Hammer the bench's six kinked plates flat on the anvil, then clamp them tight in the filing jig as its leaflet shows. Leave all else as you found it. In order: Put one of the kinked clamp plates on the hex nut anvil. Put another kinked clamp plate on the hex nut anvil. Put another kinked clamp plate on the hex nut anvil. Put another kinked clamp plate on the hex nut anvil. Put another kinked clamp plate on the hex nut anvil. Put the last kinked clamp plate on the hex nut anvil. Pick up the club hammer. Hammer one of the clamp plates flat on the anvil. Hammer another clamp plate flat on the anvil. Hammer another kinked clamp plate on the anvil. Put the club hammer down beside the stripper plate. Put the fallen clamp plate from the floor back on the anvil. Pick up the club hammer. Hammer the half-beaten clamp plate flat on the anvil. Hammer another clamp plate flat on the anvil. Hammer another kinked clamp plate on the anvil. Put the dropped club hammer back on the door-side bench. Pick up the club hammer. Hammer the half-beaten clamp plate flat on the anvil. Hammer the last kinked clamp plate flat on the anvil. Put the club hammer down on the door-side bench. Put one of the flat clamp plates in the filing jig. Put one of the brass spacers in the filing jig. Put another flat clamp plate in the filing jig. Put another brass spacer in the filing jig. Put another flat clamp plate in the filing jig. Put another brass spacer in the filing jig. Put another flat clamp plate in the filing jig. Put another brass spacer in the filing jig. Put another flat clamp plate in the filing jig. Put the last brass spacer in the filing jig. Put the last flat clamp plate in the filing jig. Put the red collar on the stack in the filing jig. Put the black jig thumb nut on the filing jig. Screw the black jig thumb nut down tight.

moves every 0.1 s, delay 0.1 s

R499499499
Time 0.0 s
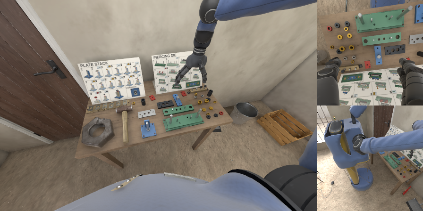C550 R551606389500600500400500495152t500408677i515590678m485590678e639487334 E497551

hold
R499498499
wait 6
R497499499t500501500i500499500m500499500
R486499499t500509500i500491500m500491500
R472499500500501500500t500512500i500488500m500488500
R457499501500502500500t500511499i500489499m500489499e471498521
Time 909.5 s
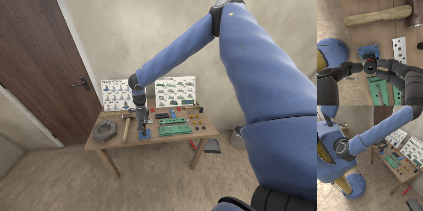C538 R473647380500600503510497599031t500472659i515526660m485526660e559494374 E486538

Rt500501500i500499500m500499500
R500499499500500500500i500495500m500495500
hold
R499499499i500495500m500495500
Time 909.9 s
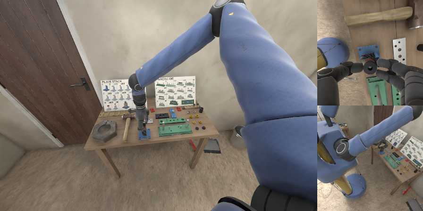C538 R473647379500600502510497599028t500473659i515524660m485523660e559494374 E486538

Ri500495500m500495500
Ri500495500m500501500
Rt500502499i500499499m500499499
Rt500506498i500497498m500496498
Rt500506497i500497497m500495498
R499499499500513500500i500496498
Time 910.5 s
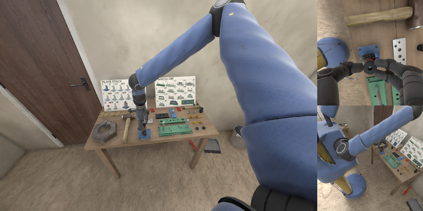C538 R473647380500600502511498599024t500474659i515520660m485521660e559494374 E486538

R499499499500532500500t500506498i500495498m500494498
R499499499500545500500e505513506
R499499499500550500500t500507498i500494498m500493498
R499499499500550499500t500509496i500494497m500493497
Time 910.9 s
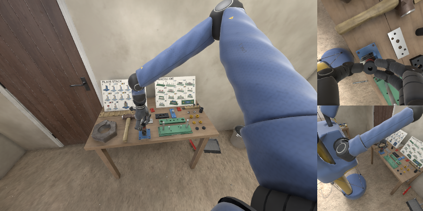C538 R473647380501600502555498583023t500474659i515520660m485521660e561499376 E486538

R499499499500551499500e505516506
R499499499500552500500i500493497
R499499499500552500500
R499499499500552500500e508517506
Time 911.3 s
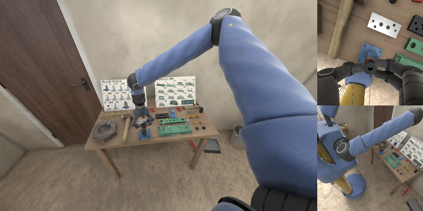C538 R473647380502600501597498524023t500475658i515520660m485520660e564505378 E486538

R499499499500553499500
R499498499500553499500e508515505
R499499499500552500500
R499499499500551500500e510515504
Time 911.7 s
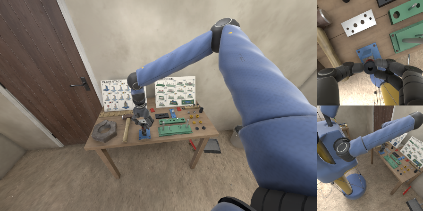C538 R473647379502600498582498442023t500475658i515520660m485521660e567512380 E486538

R500499499500549500500
R499499499499549500500
R500499499499550500500e510516503
R499499499500550499500
